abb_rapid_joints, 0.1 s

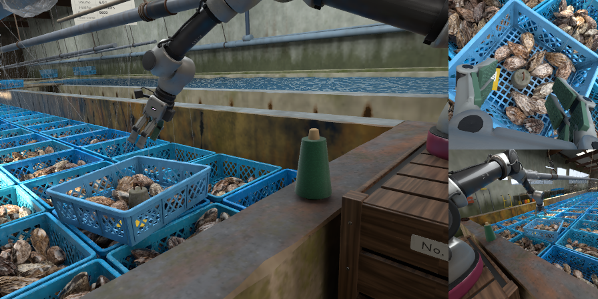R joints -19 60 63 18 25 152, 1073 161 396, 47 30 -83, 53 -85 -1, 85. Camera 192 666 619, 69 -67 -27, -71 -70 -6
MoveAbsJ [-18.7,59.5,63.0,18.4,25.4,152.3], vmax, fine, tool0;
g_MoveTo 85.3;

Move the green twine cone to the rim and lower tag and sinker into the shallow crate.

Stop;
